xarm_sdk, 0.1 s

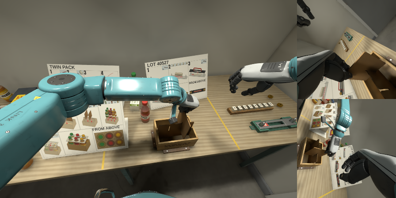R 405 -305 369, 30 -16 -94, 61 79 6, 14, tips 15 32 125, 24 61 125, 7 61 126. L 449 -162 199, 28 3 -96, -21 98 -3, 0, tips 15 -39 125, 23 -51 126, 6 -53 124. Base. Head 0 48. Camera 111 0 649, 67 0 -74, 0 -100 0
right.set_servo_cartesian([405.0, -304.8, 368.6, 176.3, 19.5, 141.2])
right.set_gripper_position(127)
right.move_thumb(15.2, 32.0, 124.8)
right.move_index(23.9, 61.4, 125.5)
right.move_middle(7.0, 61.2, 125.9)
left.set_servo_cartesian([449.0, -162.1, 199.3, -178.4, 16.3, -167.7])
left.set_gripper_position(0)
left.move_thumb(14.6, -39.1, 124.8)
left.move_index(23.3, -51.4, 125.9)
left.move_middle(5.8, -53.3, 124.3)
base.move(0.0, 0.0, 0.0)
head.move(0.0, 47.6)

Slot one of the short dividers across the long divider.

right.set_gripper_position(128)
right.move_thumb(15.3, 31.8, 124.9)
right.move_index(23.8, 61.5, 125.5)
right.move_middle(7.0, 61.3, 125.9)
left.set_servo_cartesian([450.0, -162.1, 187.3, -178.4, 16.3, -167.7])
left.set_gripper_position(3)
left.move_thumb(17.1, -52.9, 119.9)
left.move_index(23.4, -49.9, 124.6)
left.move_middle(5.5, -48.3, 121.7)
base.move(0.0, 0.2, 0.0)
head.move(-0.1, 47.6)
